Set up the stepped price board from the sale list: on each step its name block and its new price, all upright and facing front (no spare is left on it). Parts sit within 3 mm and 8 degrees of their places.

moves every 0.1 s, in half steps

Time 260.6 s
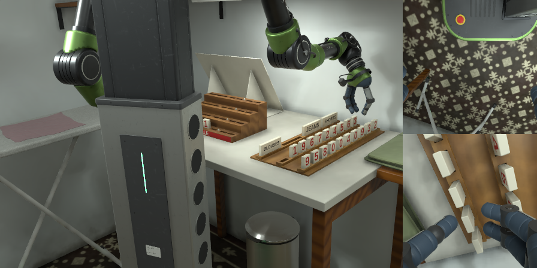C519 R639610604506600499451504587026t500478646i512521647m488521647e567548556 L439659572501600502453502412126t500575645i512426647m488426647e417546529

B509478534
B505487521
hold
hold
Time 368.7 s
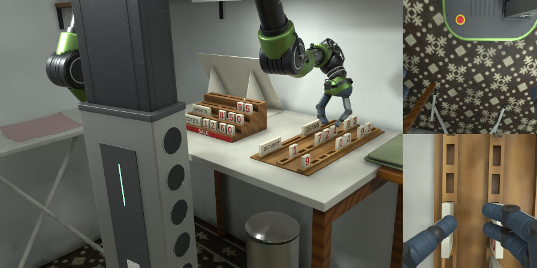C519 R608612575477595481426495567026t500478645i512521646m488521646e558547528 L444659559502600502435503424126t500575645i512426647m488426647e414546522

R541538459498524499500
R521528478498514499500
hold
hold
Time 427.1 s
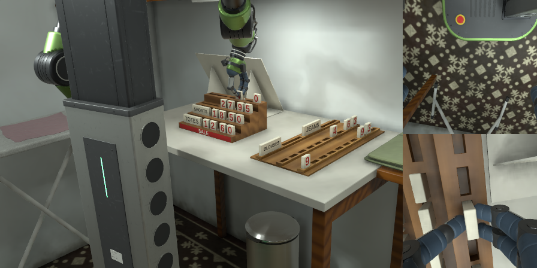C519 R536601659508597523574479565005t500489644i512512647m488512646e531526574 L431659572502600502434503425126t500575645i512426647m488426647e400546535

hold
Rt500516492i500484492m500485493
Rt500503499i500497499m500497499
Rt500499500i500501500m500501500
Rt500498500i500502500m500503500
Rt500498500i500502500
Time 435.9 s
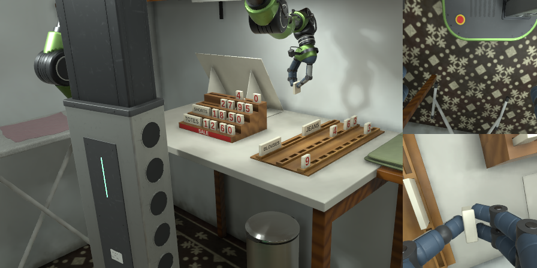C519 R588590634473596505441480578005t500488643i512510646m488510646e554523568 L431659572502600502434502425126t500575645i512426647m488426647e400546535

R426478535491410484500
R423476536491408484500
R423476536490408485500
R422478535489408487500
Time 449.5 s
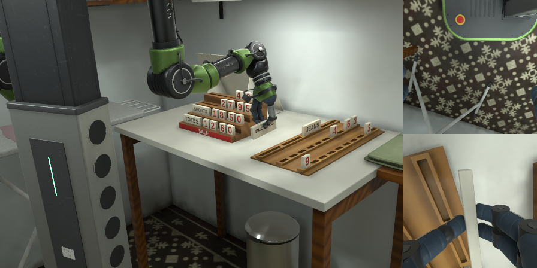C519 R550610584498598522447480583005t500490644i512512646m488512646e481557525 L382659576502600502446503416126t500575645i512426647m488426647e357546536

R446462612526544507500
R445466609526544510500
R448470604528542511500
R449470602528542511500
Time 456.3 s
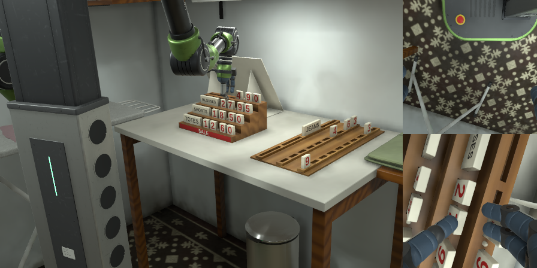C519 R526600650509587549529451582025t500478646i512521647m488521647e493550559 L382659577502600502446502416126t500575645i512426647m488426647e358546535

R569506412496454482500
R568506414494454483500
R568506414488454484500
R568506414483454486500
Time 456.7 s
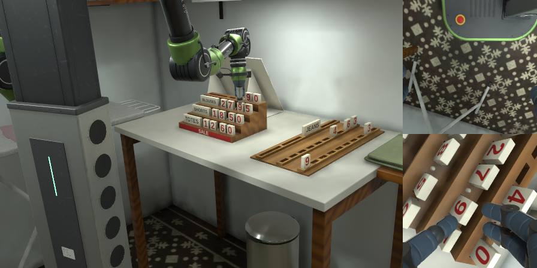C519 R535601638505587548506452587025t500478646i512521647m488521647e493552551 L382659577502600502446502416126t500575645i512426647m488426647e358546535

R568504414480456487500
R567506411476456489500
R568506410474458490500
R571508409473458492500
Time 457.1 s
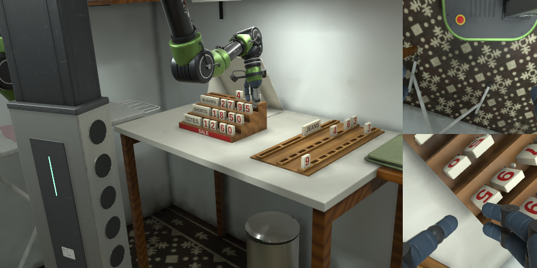C519 R548603622499593537479464591025t500478646i512521647m488521647e495553548 L382659577502600502446503416126t500575645i512426647m488426647e358546535

R572512407472460494500
R569526408470464497500
R564540412466468500500
R549550431463476505500
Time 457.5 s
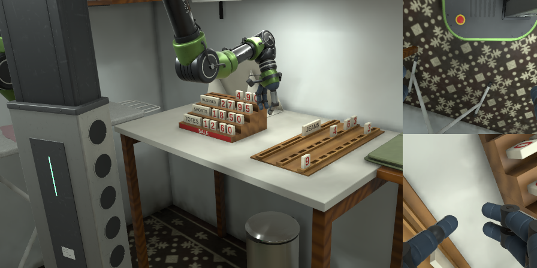C519 R559607608495598520460480589025t500478646i512521647m488521647e498552547 L382659577502600502446503416126t500575645i512426647m488426647e358546535

R530550453458482509500
R515528476462490511500
R505500491466496511500
R501486498477498508500
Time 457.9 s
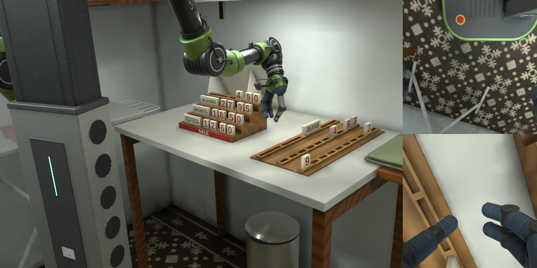C519 R562612603488599500456495589025t500478646i512521647m488521647e504549553 L382659577501600502446502416126t500575645i512426647m488426647e357546535

hold
hold
hold
hold
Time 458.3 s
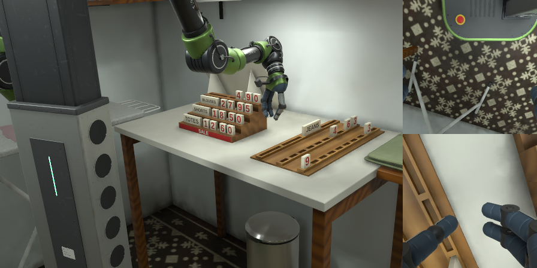C519 R562610603487599496455498589025t500478646i512521647m488521647e506548555 L382659577502600502446503416126t500575645i512426647m488426647e357546535

hold
hold
R498498499 B500495503
B499485510
B499473518
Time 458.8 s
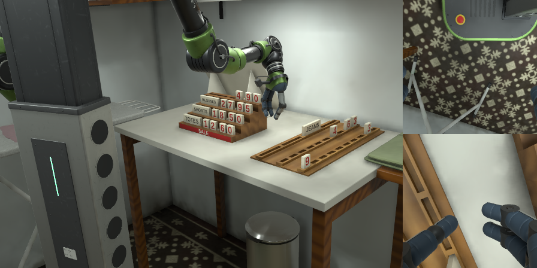C519 R562610604487599495454498589025t500478646i512521647m488521647e508548555 L383660575502600502447502415126t500575645i512426647m488426647e360546533

B499462524
B499453529
B499446534
B499442538
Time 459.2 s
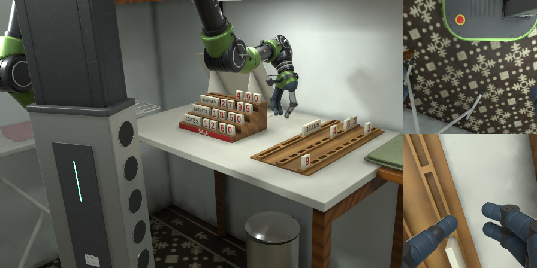C519 R573610606487599495447498585025t500478646i512521647m488521647e523548554 L397659563501600502455503411126t500575645i512426647m488426647e376546519

B499439539
B499440539
B499442537
B499447534
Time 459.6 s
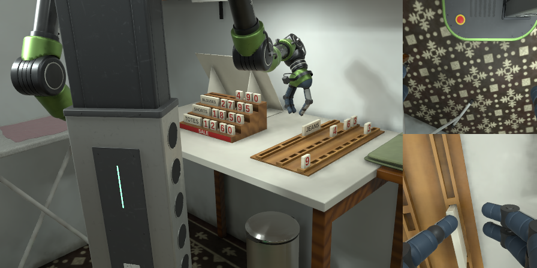C519 R587610612488599493437498578025t500478646i512521647m488521647e542548554 L417659548501600502465503406126t500575645i512426647m488426647e401546503

B499454529
B500464524
B500474517
B499485510
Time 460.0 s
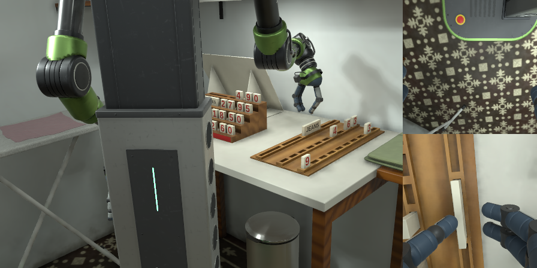C519 R596611617488599492432497573025t500478646i512521647m488521647e555548555 L431659540500600502472503404126t500575645i512426647m488426647e419546494

hold
hold
hold
hold
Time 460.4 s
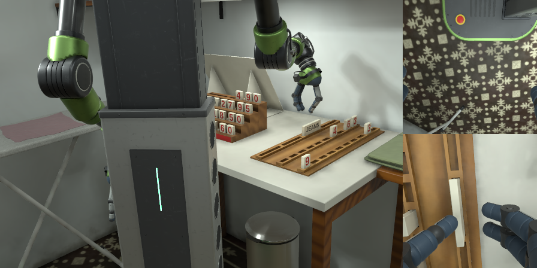C519 R595610617489599492431498573025t500478646i512521647m488521647e556548555 L431660540501600502473503404126t500575645i512426647m488426647e420546493

hold
hold
hold
hold
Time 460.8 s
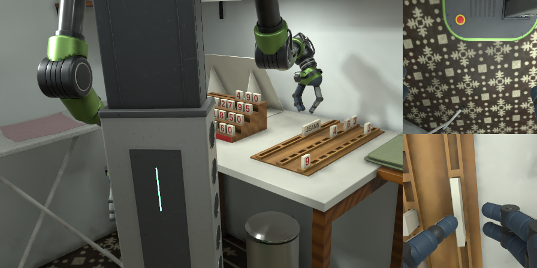C519 R596611617488599492431498573025t500478646i512521647m488521647e556548555 L431659540501600502473502404126t500575645i512426647m488426647e419546493

hold
R498484499500496500500
R503474499499494502500
R514482496495494509500
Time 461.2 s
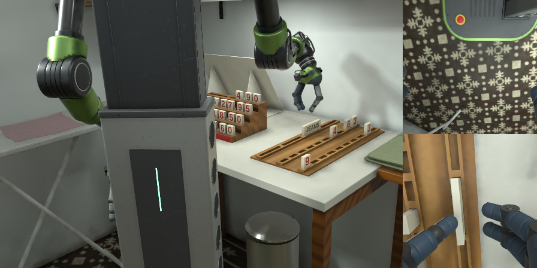C519 R595609617488599492431498572025t500478646i512521647m488521647e556548555 L431659540501600502473503404126t500575645i512426647m488426647e419546493

R524500490490496515500
R527528488483504523500
R525546488479508525500
R516550493481512522500
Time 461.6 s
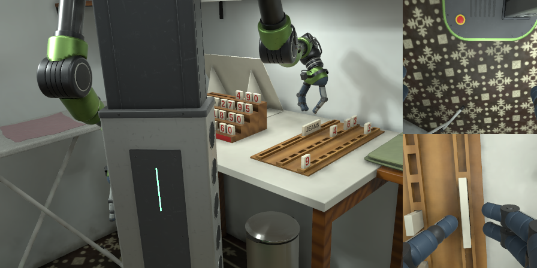C519 R599612616478596484431496572025t500478646i512521647m488521647e561544561 L431659540501600502473503404126t500575645i512426647m488426647e420546493

R508544493487510516500
R501528494
hold
hold
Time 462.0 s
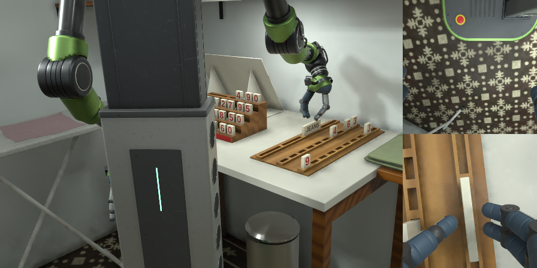C519 R600617615471593480434496575025t500478646i512521647m488521647e566539567 L431659540501600502473502404126t500575645i512426647m488426647e419546493

hold
hold
hold
R502520501498500499500
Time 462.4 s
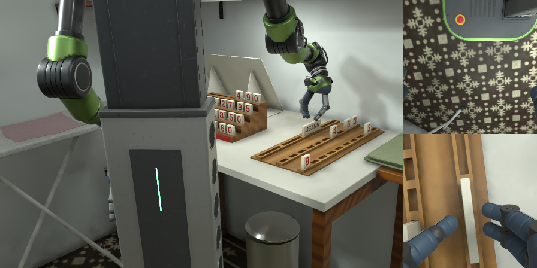C519 R600617615471593480434496575025t500478646i512521647m488521647e566539567 L431659540501600502473503404126t500575645i512426647m488426647e419546493

R503540499t500505500i500496500m500496500
R503548499t500506500i500495500m500495500
R501544498i500495500m500495500
R501528498t500506500i500495500m500495500
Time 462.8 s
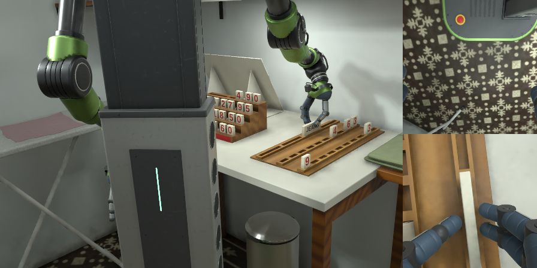C519 R601624615471593479434497575016t500483646i512517647m488517647e568535571 L431659540501600502473502404126t500575645i512426647m488426647e420546493

Rt500506500i500495500m500495500
Rt500506500i500495500m500495500
R496498498503500499500t500503500i500495500m500499500
R498486499505500498500t500506497i500495498m500495498
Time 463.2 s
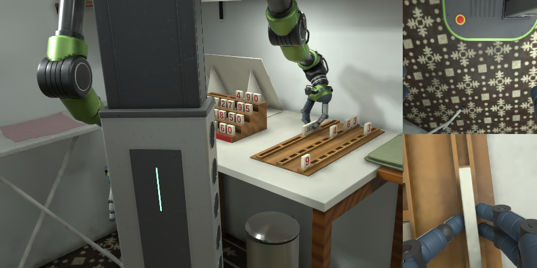C519 R601626615471593479434496575009t500487646i512513647m488514647e569533572 L431659540501600502473503404126t500575645i512426647m488426647e419546493

R497472496513500498500t500518491i500487494m500486494
R499462497525500496500t500528483i500479489m500478489
R498458492537500495500t500529482i500477488m500476488
R496456491544500495500i500476488m500476488
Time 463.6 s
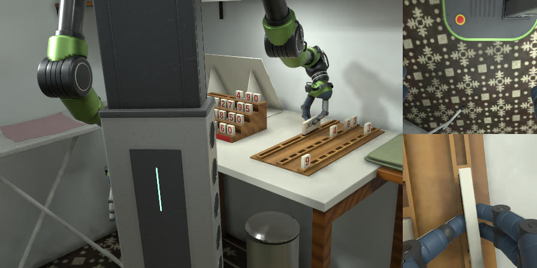C519 R601622615473596490434489575005t500490644i512513646m488513646e564542561 L431659540501600502473502404126t500575645i512426647m488426647e419546493

R497452489547500494500
R498436492544500495500
R496418495540502494500
R488396509535506499500
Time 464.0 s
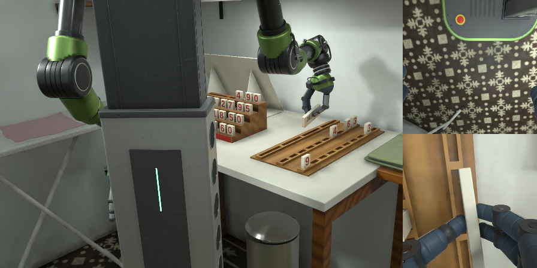C519 R601612615476596513434474570005t500490644i512512646m488513646e557551546 L431659539501600502473503404126t500575645i512426647m488426647e419546493

R475386525532514504500
R453398547531522510500
R430420564529528514500
R415446572528532520500
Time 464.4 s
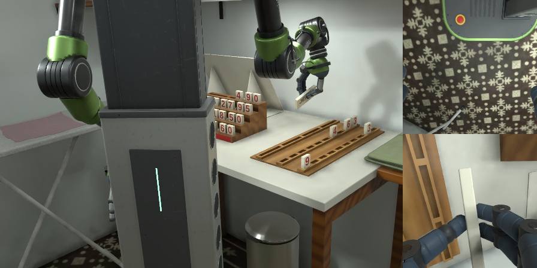C519 R596598620476592530440461570005t500490644i512512646m488513646e555552543 L431659540501600502473503404126t500575645i512426647m488426647e420546493

R408464573527534522500
R407474570523536524500
R407478570521538528500
R408480568516538529500
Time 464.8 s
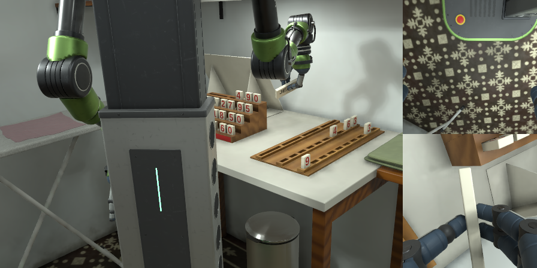C519 R580591634473583549462444574005t500490644i512512646m488513646e552553543 L431659540501600502473502404126t500575645i512426647m488426647e419546493

R409482566512538532500
R409482566508538532500t500527484
R412482565505538532500
R412480565501540532500
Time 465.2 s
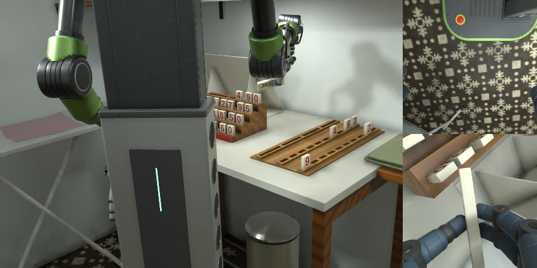C519 R565588645471575559488436576005t500490644i512512646m488513646e550552546 L431659540501600502473502404126t500575645i512426647m488426647e419546493

R412480564496540532500
R413480562493540530500
R413482559491540529500
R413480562489540528500
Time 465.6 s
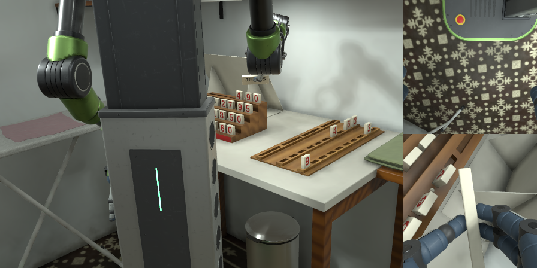C519 R552585655473572563516438577005t500490644i512512646m488513646e548550551 L431659540501600502473502404126t500575645i512426647m488426647e419546493

R412482561487540527500
R411480563487540525500
R409480562487542525500
R405480564487542523500
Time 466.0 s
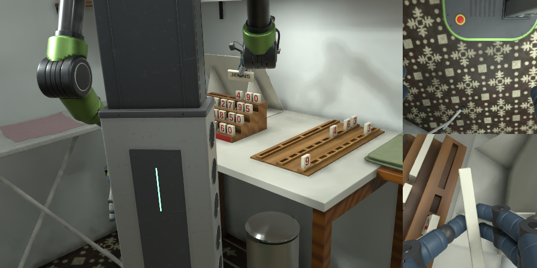C519 R537583666478574564541448575005t500490644i512512646m488513646e545547559 L431659540501600502473502404126t500575645i512426647m488426647e419546493

R402482570488544521500
R397492571489544519500
R398508569488544518500t500526485i500475487m500475487
R416536554484540516500
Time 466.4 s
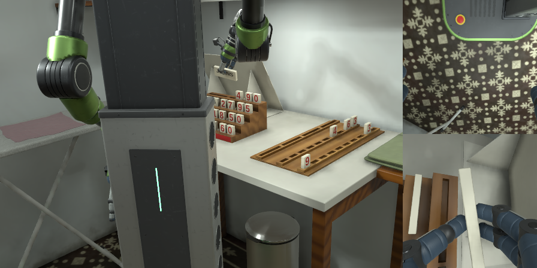C519 R522582677485576563564459565005t500490644i512512646m488513646e540542568 L431659540501600502473503404126t500575645i512426647m488426647e419546493

R440560535479532514500
R467570518472520510500
R488566509466510509500
R498552504468504508500
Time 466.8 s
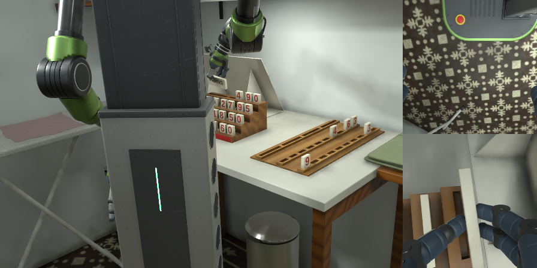C519 R514592682489584553575472560005t500490644i512512646m488513646e537536576 L431659540501600502473503404126t500575645i512426647m488426647e419546493

R502538501474502506500
R502524496
R500510496492500502500
hold
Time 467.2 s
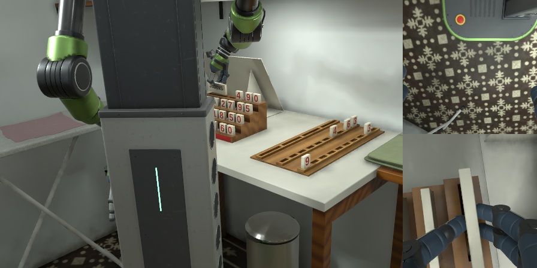C519 R514597682487589543576481562005t500490644i512512646m488513646e537530583 L431659540501600502473502404126t500575645i512426647m488426647e419546493

hold
hold
hold
hold
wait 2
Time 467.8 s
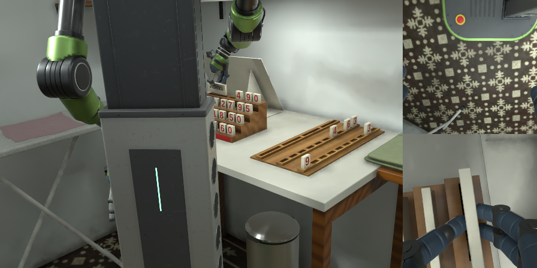C519 R514597682486589543576482562005t500490644i512512646m488513646e537530584 L431659540501600502473502404126t500575645i512426647m488426647e419546493

R502496496
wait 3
R502500496
R502504496
R503508495
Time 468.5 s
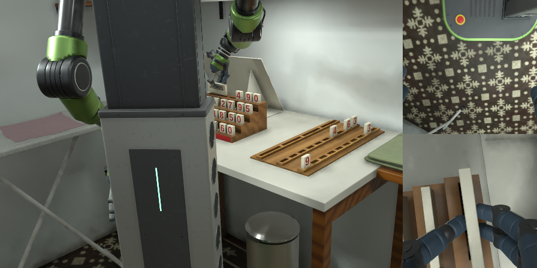C519 R514597682486589543576482562005t500490644i512512646m488513646e538530583 L431659540501600502473502404126t500575645i512426647m488426647e419546493

R503508495499500502500
R503508495
R505506496
R505506496
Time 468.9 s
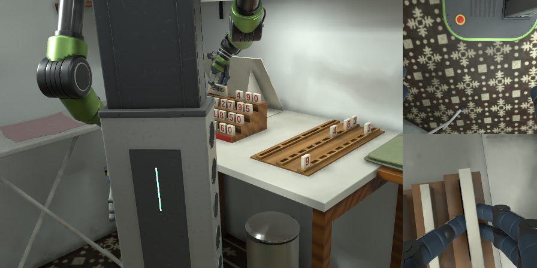C519 R515599681486589543576482563005t500490644i512512646m488513646e538530584 L431659540501600502473502404126t500575645i512426647m488426647e419546493

R503508495
R503508495
R501510498497500496500
R498512499494500494500t500525486i500475486
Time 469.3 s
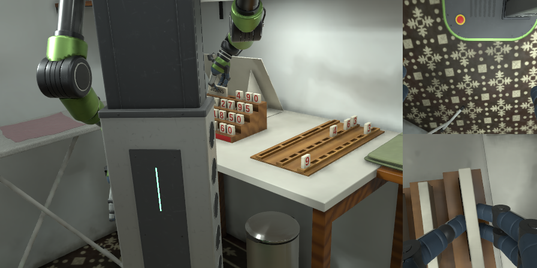C519 R515601681486590542576482563005t500490644i512512646m488513646e538529584 L431659540501600502473503404126t500575645i512426647m488426647e419546493

R497512501491500491500
hold
hold
hold
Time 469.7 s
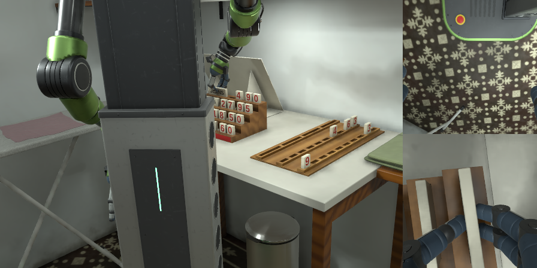C519 R515602681490592539575482563005t500490644i512512646m488513646e537526587 L431659540501600502473502404126t500575645i512426647m488426647e419546493

hold
hold
R501498498t500513494i500487494m500487494
Rt500500499i500499500m500499500
Rt500499500i500501500m500501500
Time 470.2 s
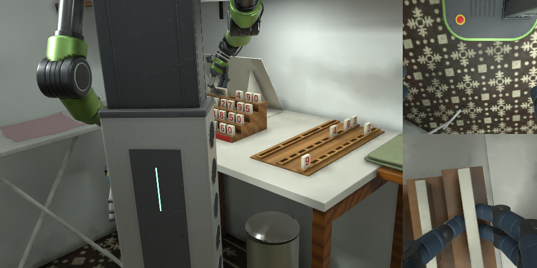C519 R515602682490592539575482563008t500488645i512513646m488513646e537526587 L431659540501600502473503404126t500575645i512426647m488426647e419546493

Rt500498500i500503500m500503500
hold
hold
R499492497502500501500t500493500i500506500m500506500
